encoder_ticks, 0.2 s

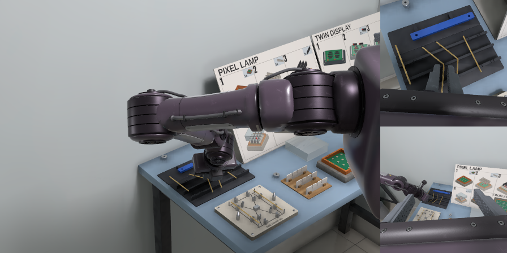R joints 51 54 -29 140 -58 -11 -78, 429 -10 463, 49 79 -37, 85 -53 -2, 110. L joints 49 72 -88 101 -19 -33 -74, 509 364 43, 56 8 -82, 14 -99 0, 13. Torso joints 812. Base. Camera -803 468 991, 86 -3 -51, -4 -100 0
2633,2664,1723,3642,1389,1928,1158,110,2611,2867,1042,3202,1828,1676,1203,13,812,0,0,2048

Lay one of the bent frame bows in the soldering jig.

2633,2664,1723,3642,1389,1928,1158,110,2601,2855,1036,3185,1848,1680,1194,13,812,0,0,2048
